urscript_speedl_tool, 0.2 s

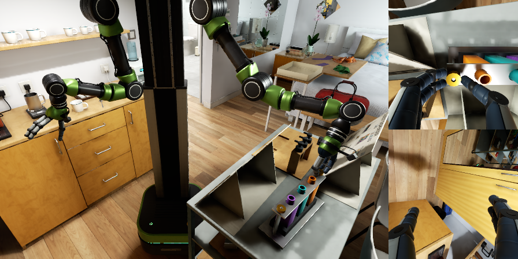R -644 546 822, -45 77 -46, -29 -61 -74, 126, tips 0 -75 146, 12 74 147, -12 74 147. L 473 587 646, 0 100 2, -83 1 -56, 25, tips 0 22 145, 12 -20 146, -12 -19 146. Base. Camera 744, 0 53 85, 100 0 0

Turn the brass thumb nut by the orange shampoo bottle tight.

speedl(in_tool([-0.001, -0.001, -0.002, 0.00, 0.00, 0.00]), a=5) # right
rq_move(0) # right
set_thumb([0.000, 0.000, 0.000]) # right
set_index([0.000, 0.000, 0.000]) # right
set_middle([0.000, 0.000, 0.000]) # right
speedl(in_tool([-0.001, -0.001, -0.002, 0.01, 0.00, -2.04]), a=5) # left
rq_move(200) # left
set_thumb([0.000, 0.005, 0.000]) # left
set_index([0.000, 0.000, 0.000]) # left
set_middle([0.000, -0.005, 0.000]) # left
set_base([0.000, 0.000, 0.00])
